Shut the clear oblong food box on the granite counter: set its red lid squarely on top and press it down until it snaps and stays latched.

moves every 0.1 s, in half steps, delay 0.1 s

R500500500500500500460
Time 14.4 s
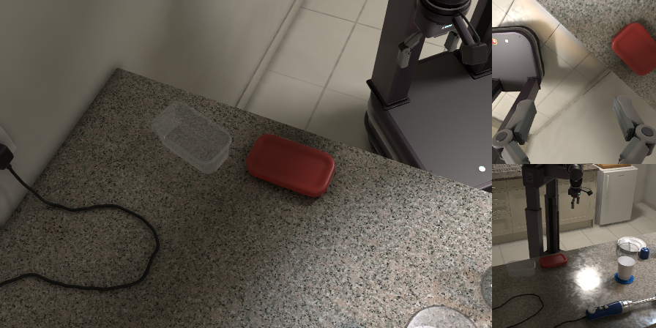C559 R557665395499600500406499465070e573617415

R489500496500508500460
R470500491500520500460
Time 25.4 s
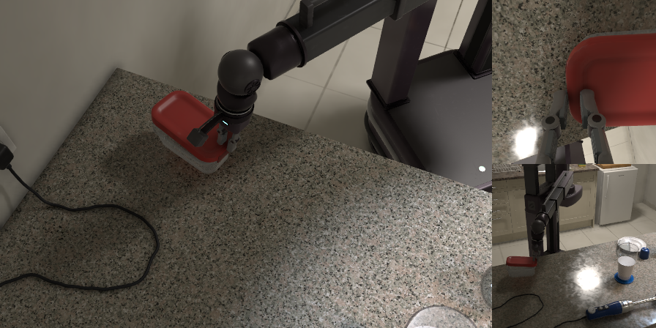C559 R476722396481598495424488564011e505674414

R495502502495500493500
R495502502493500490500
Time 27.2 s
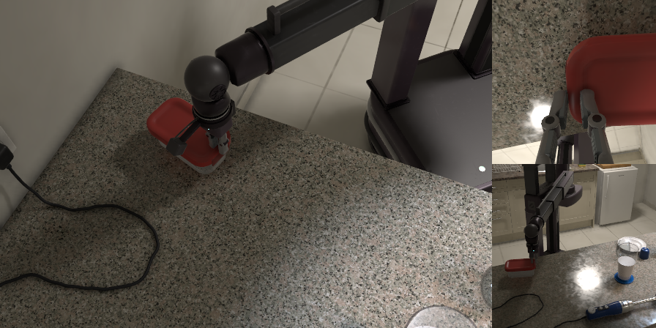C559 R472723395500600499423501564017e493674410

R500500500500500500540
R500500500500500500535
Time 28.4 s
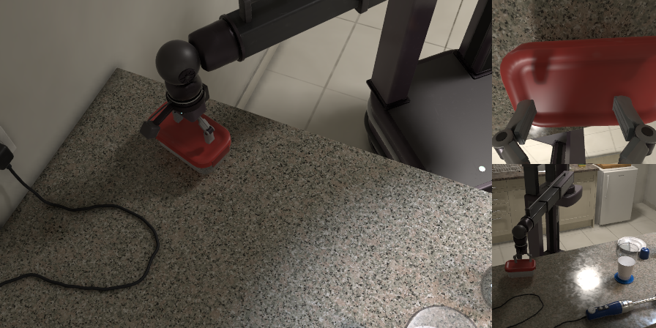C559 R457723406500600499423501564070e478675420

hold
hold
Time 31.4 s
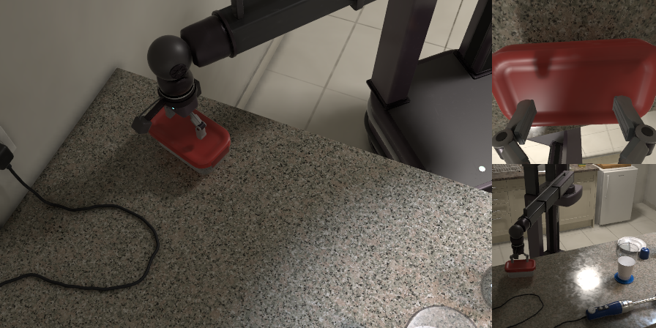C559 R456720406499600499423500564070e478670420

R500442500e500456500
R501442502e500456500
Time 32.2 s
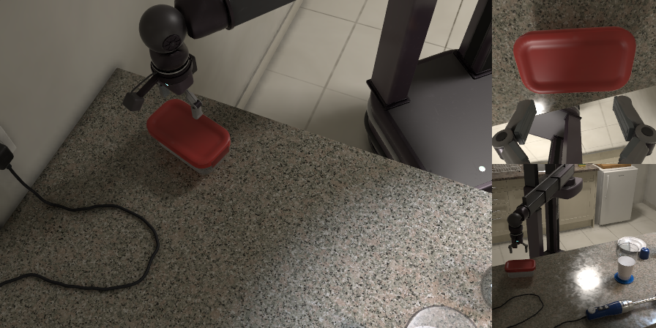C559 R456706406499600499423500564070e478658420

hold
hold
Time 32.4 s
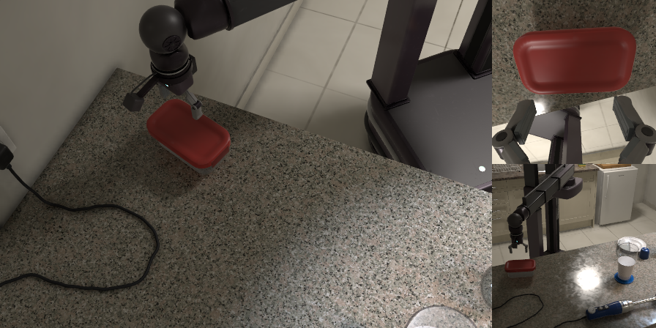C559 R457706406499600499423500564070e478658420

hold
hold
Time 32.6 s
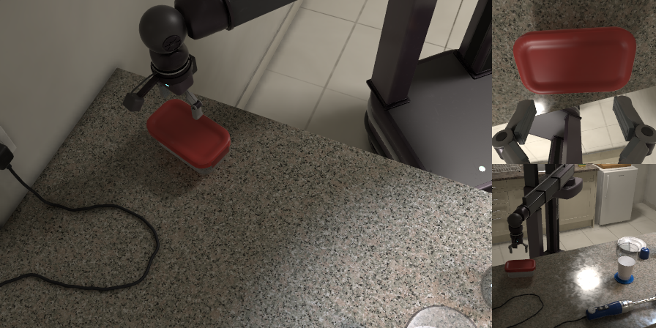C559 R456706406499600499423500564070e478658420

hold
hold
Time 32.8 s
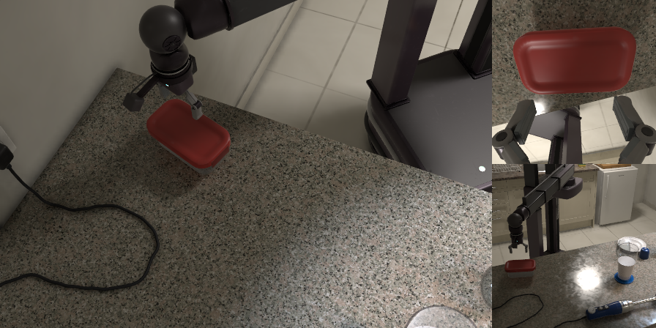C559 R457706406499600499423500564070e478658420

hold
hold
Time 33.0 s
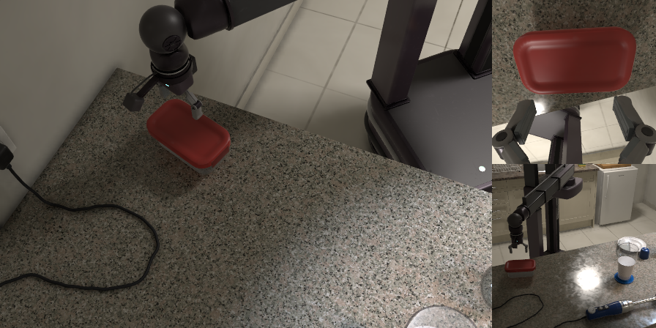C559 R457706406499600499423500564070e478658420

done
